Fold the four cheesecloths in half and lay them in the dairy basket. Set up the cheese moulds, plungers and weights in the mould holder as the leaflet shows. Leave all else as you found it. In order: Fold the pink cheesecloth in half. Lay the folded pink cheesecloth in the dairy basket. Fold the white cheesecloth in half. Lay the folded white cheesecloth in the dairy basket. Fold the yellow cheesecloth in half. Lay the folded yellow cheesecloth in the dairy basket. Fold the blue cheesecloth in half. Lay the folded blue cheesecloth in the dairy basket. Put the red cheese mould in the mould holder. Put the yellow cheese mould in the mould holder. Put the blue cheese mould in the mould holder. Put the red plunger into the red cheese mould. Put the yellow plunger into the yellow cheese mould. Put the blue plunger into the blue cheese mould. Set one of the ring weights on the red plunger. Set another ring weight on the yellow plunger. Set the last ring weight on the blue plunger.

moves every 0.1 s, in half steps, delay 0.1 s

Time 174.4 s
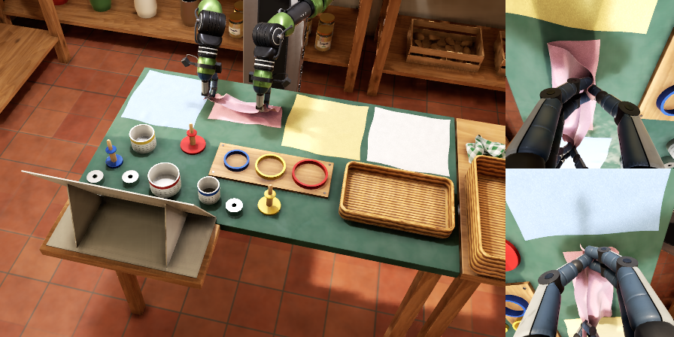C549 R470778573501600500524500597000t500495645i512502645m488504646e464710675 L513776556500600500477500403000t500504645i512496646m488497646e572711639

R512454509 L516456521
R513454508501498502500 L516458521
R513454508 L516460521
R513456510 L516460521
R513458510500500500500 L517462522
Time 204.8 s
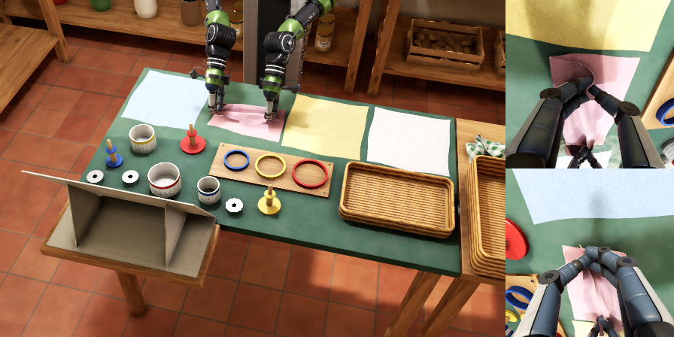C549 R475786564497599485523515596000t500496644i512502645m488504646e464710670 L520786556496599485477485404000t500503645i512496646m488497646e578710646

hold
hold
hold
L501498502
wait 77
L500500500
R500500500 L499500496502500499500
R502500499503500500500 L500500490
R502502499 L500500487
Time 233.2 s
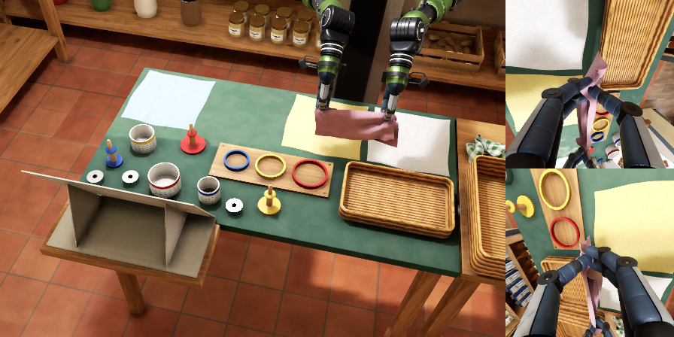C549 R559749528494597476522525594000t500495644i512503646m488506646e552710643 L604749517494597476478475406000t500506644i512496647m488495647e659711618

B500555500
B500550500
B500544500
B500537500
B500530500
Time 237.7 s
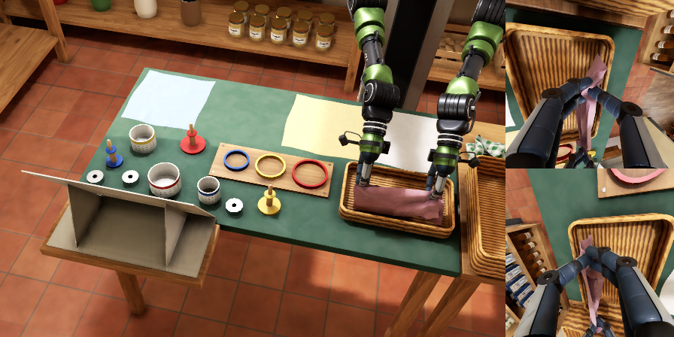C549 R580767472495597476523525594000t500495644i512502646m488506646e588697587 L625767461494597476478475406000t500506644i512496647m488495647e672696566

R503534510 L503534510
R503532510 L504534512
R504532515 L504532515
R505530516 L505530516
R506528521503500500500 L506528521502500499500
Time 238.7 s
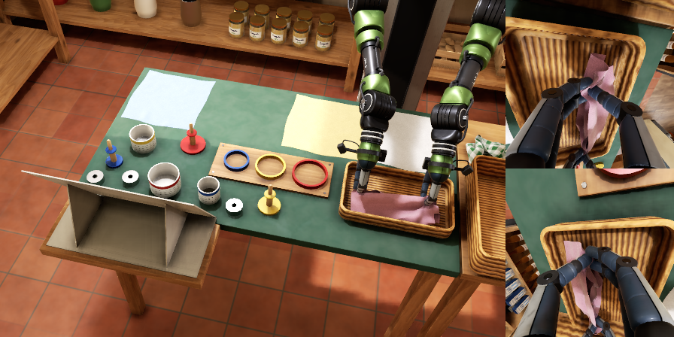C549 R581780477495597478523523595000t500495644i512502646m488506646e589698588 L627780467495597478478477405000t500506644i512496647m488495647e672696566

R505516526504500499500 L506516525
R504514522504500499500 L505514524504500499500
R506514521504500499500 L506514521504500499500
R504512519 L504512519
R503510518504500499500 L505510516504500499500
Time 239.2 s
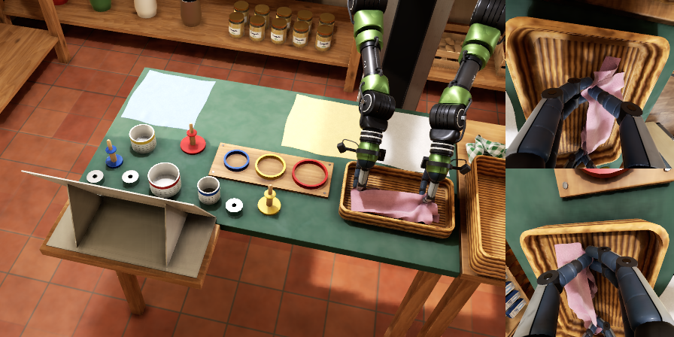C549 R582783482496598481523519595000t500495644i512502646m488506646e589699590 L628783471496598481478481405000t500506644i512496647m488495647e673698569

R502508516 L505508516
R504506515 L504506515
R504506515503500500500 L504506515502500499500
R504504515 L505504514502500499500
R502504513504500499500 L504504512503500500500
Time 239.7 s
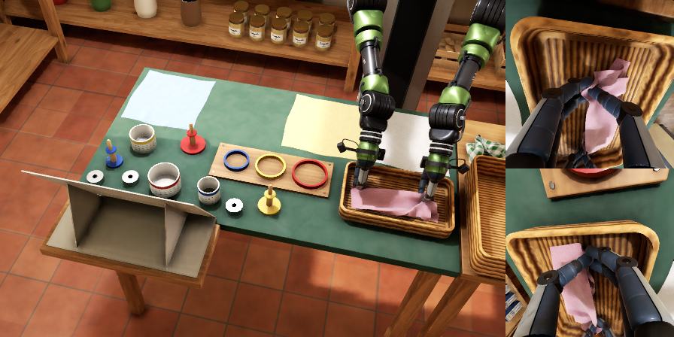C549 R583785485496598483523517596000t500495644i512502646m488506646e589700591 L628785474496598483477483404000t500506644i512496647m488495647e674698570

L504502509503500500500
R502500506502500499500 L502500506
hold
hold
hold
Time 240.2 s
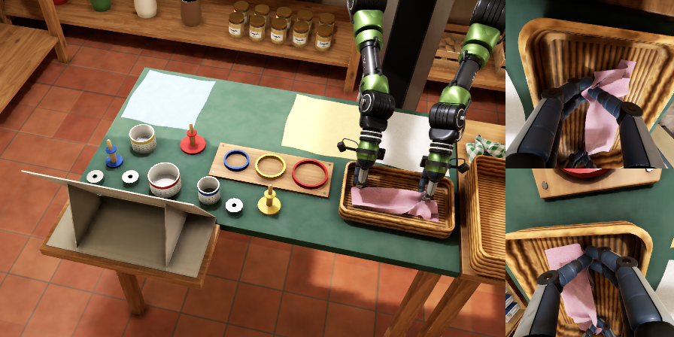C549 R583786486497599485523516596000t500495644i512502646m488506646e589700592 L629786476496599485477484404000t500506644i512496647m488495647e674699570

hold
hold
L502496503
R501498502
hold
L501498502
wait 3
R501496504502500499500t500529480i500475485m500477487 L502498503502500499500t500469479i500528483m500526484
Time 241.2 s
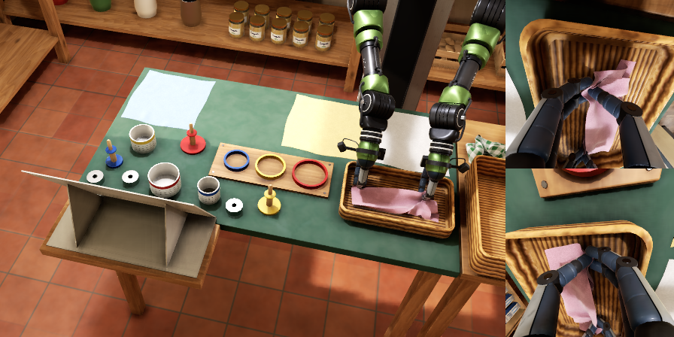C549 R584786486497599485523516596000t500495644i512502646m488506646e589700592 L629786476496599485477484404000t500506644i512496647m488495647e674699571

R502496506504500499500t500518488i500486491m500486492 L504498505504500499500t500480487i500517489m500516490
R503496508507500500500t500496498i500507498m500505499 L505498506506500498500t500502498i500496497m500495498
R505498506507500500500t500480501i500518500m500519501 L505498506508500497500t500519501i500483499m500481500
R505498506507500500500t500477502i500522500m500521501 L505498506506502498500t500523502i500478500m500479501
R505496506506500498500i500519501 L503496508506502498500t500520502i500481501m500482501
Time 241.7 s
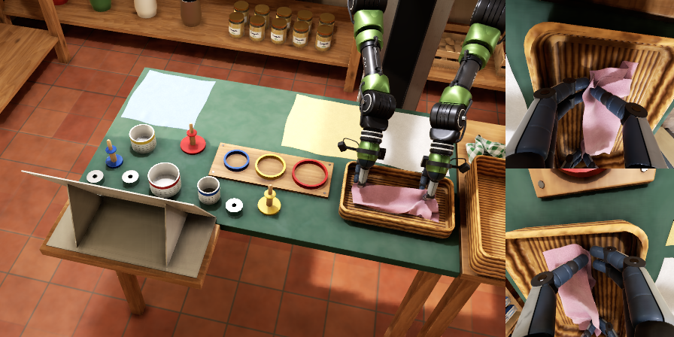C549 R584786487497599488523512597013t500484644i512513646m488516646e589700591 L630786476498599488477487403012t500515644i512487646m488485646e674699570

R503494508t500493501i500510501m500507500 L503496508t500508500i500491500m500492500
L503496508t500501500m500498500
R502494509 L503494508
R500490507 L503490508
R502488506 L500488507
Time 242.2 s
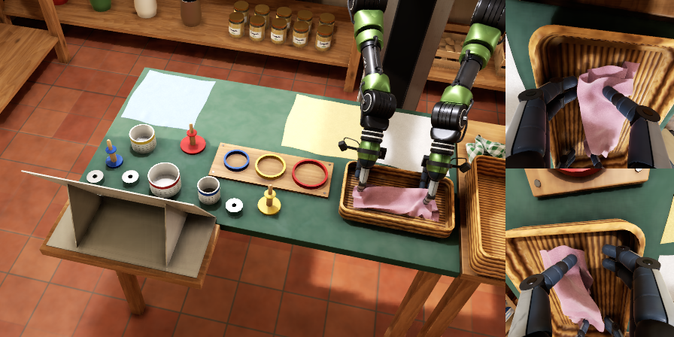C549 R584785488498599490523510597036t500473646i512526647m488526646e589700591 L630786477498599490476490403036t500527645i512474646m488474647e674699570

R502484506 L500484507i500500501
R502482506 L500482507
R502480506 L502480506
R502478506 L502478506
R502478506 L503478508
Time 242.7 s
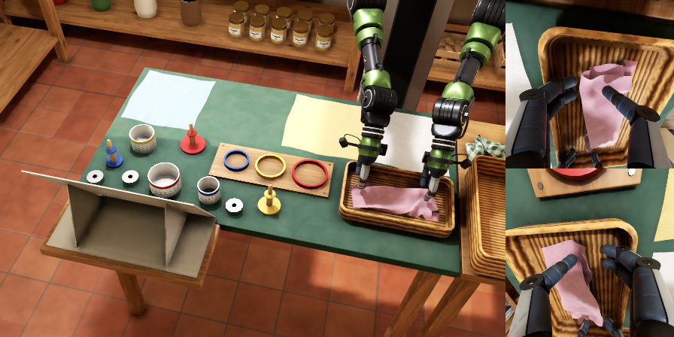C549 R585783489498599490523510597037t500473646i512526647m488526646e589701594 L630783478498599490476490403036t500527645i512474647m488474647e675700572

R503476508 L505474506
R504472509 L506472508
R507468510 L506468508
R509466508 L508466511
R510464510 L510464510
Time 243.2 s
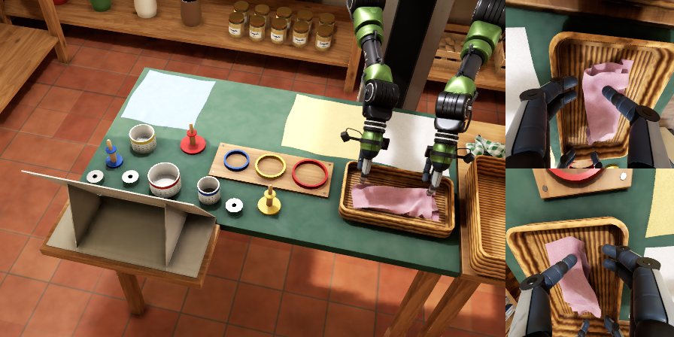C549 R585778490498599490523510597037t500473646i512526647m488526646e590702596 L631778479498599490476490403036t500527645i512474647m488474647e677702575

R510464510 L510462510
R510462510 L510462510
R512460509 L512462509
R512460509 L512460509
R510462510 L512462509
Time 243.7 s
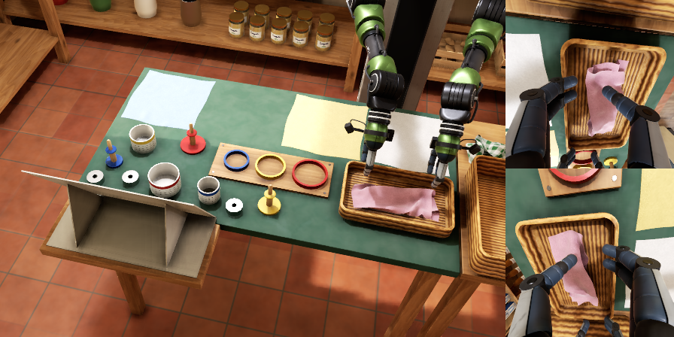C549 R587771491498599490523510597037t500473646i512526647m488526646e590704600 L633771481498599490476490403036t500527645i512474647m488474647e679703578

R507472510 L509472508
hold
hold
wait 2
R501496502
R501496502e499506496 L500496503e498506497
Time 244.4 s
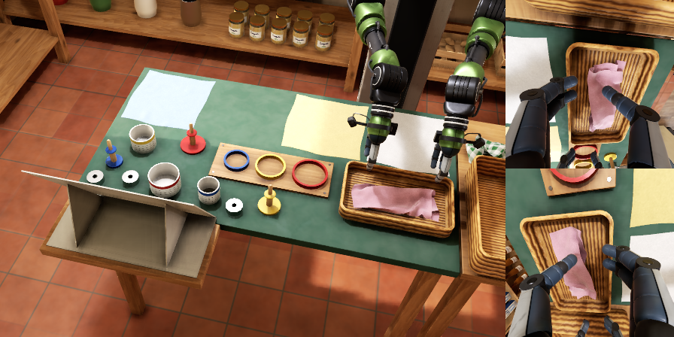C549 R588767492498599490523510597037t500473646i512526647m488526646e590704601 L634767482498599490476490403036t500527645i512474647m488474647e680704580

Re500516497 Le499516498
Re500528497 Le499530498
Re500538497 Le499538498
Re500546497 Le499546498
Re499550496 Le498550497
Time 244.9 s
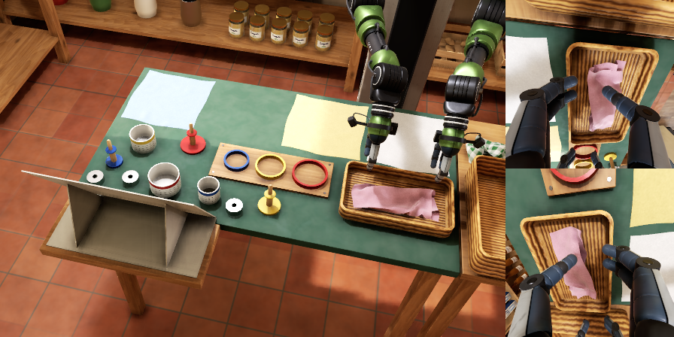C549 R589766492498599490523510597037t500473646i512526647m488526646e590708602 L634766482498599490476490403036t500527645i512474647m488474647e681708581

Re501550494 Le499552496
Re501548494 Le498548494
Re500544493 L501498502e498544494
R501498502e500536493 Le497536492
R501500502e500526493 L501500502
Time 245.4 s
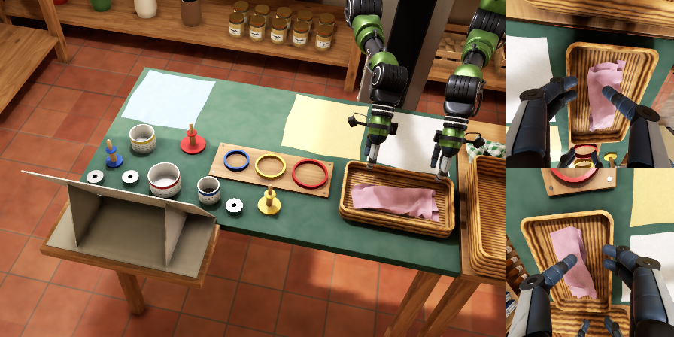C549 R589766492498599490523510597037t500473646i512526647m488526646e590718602 L634766482498599490476490403036t500527645i512474647m488474647e681718581

Re500514493
hold
hold
hold
R500506493503500500500 L495506496503498500500
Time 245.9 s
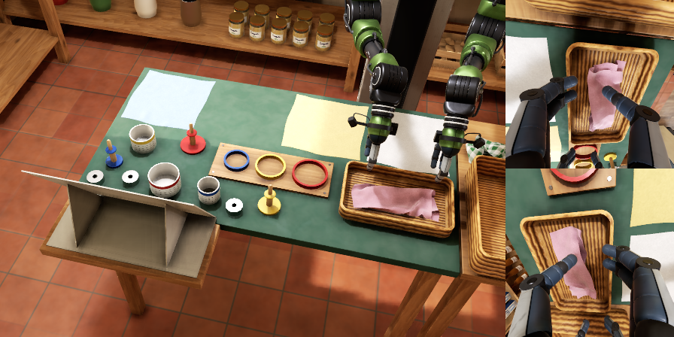C549 R589766492498599490523510597037t500473646i512526647m488526646e590721601 L634766482498599490476490403036t500527645i512474647m488474647e680721580

R500512480504500499500 L490512493504498499500
R500522467507500500500 L484522485507498500500
R500530460509500498500 L480530483509500498500
R500536460510500497500 L481538482510500497500
R500542467510500497500 L484542485510500497500
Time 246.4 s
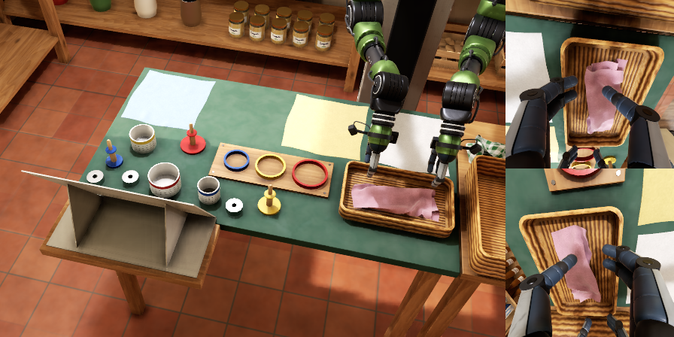C549 R589770487498600494523506597037t500473646i512526647m488526646e591719596 L632770479499600494477494403036t500527645i512474647m488474647e678719577

R500548477 L488546491509500498500
R500550487506500498500 L494550495
R498552494 L498550497503500500500
R499550498 L499550498503500500500
R500546500502500499500 L500546500
